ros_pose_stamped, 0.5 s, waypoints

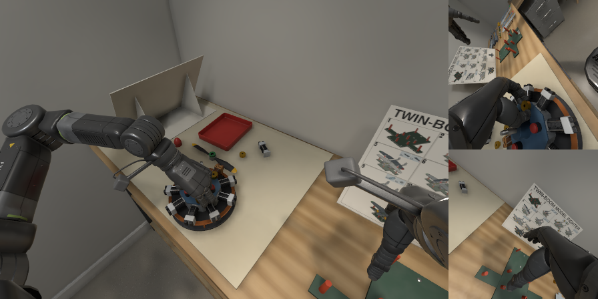R 527 -231 1074, 0 0 -100, 100 0 0, 96, tips 15 -12 123, 21 106 124, 4 106 125, -13 107 122, -28 104 102. L 442 129 938, 20 10 -97, -16 99 7, 17, tips 14 -31 124, 24 -63 125, 6 -62 125, -10 -40 59, -21 -40 54. Base. Camera 282 -156 1398, 51 53 -68, 67 -74 -8
right_pose: {position: {x: 0.5273, y: -0.2311, z: 1.0743}, orientation: {x: -0.707, y: -0.707, z: 0.001, w: 0.001}}
right_gripper: {position: 0.0960}
right_thumb: {thumb_x: 0.0149, thumb_y: -0.0120, thumb_z: 0.1231}
right_index: {index_x: 0.0211, index_y: 0.1056, index_z: 0.1242}
right_middle: {middle_x: 0.0039, middle_y: 0.1063, middle_z: 0.1253}
right_ring: {ring_x: -0.0125, ring_y: 0.1067, ring_z: 0.1216}
right_little: {little_x: -0.0282, little_y: 0.1044, little_z: 0.1022}
left_pose: {position: {x: 0.4420, y: 0.1289, z: 0.9376}, orientation: {x: -0.074, y: 0.991, z: 0.044, w: 0.106}}
left_gripper: {position: 0.0168}
left_thumb: {thumb_x: 0.0144, thumb_y: -0.0307, thumb_z: 0.1239}
left_index: {index_x: 0.0239, index_y: -0.0632, index_z: 0.1248}
left_middle: {middle_x: 0.0064, middle_y: -0.0619, middle_z: 0.1249}
left_ring: {ring_x: -0.0096, ring_y: -0.0399, ring_z: 0.0592}
left_little: {little_x: -0.0211, little_y: -0.0397, little_z: 0.0535}
base: {forward: 0.0000, left: 0.0000, turn_left: 0.000}

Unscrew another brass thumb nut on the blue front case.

right_pose: {position: {x: 0.5270, y: -0.2309, z: 1.0744}, orientation: {x: -0.707, y: -0.707, z: 0.000, w: 0.001}}
left_pose: {position: {x: 0.4419, y: 0.1273, z: 0.9387}, orientation: {x: -0.500, y: 0.858, z: 0.064, w: 0.102}}
left_gripper: {position: 0.0015}
left_thumb: {thumb_x: 0.0160, thumb_y: -0.0441, thumb_z: 0.1197}
left_index: {index_x: 0.0227, index_y: -0.0567, index_z: 0.1229}
left_middle: {middle_x: 0.0063, middle_y: -0.0552, middle_z: 0.1220}
left_ring: {ring_x: -0.0095, ring_y: -0.0408, ring_z: 0.0564}
left_little: {little_x: -0.0212, little_y: -0.0409, little_z: 0.0519}
